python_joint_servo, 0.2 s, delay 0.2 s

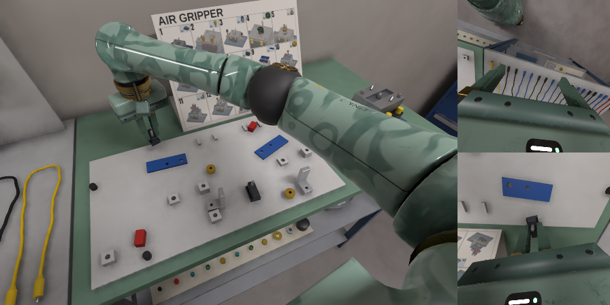R joints 88 6 -71 55 111 -119 76, 610 -62 926, 1 1 -100, -17 98 1, 14. L joints 37 146 -23 131 162 -85 32, 269 410 1123, 0 0 -100, 0 100 0, 110. Torso joints 285. Base. Head -29 49. Camera 157 -38 1317, 58 -32 -75, -48 -88 0
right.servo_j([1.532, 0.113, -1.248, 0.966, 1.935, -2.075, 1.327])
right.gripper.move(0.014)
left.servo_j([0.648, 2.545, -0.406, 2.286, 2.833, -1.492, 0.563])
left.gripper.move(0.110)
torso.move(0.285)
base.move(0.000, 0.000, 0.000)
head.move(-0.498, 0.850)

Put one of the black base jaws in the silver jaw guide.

right.servo_j([1.534, 0.109, -1.250, 0.965, 1.936, -2.078, 1.333])
right.gripper.move(0.000)
left.servo_j([0.654, 2.542, -0.415, 2.285, 2.828, -1.493, 0.558])
base.move(-0.005, -0.023, -0.101)
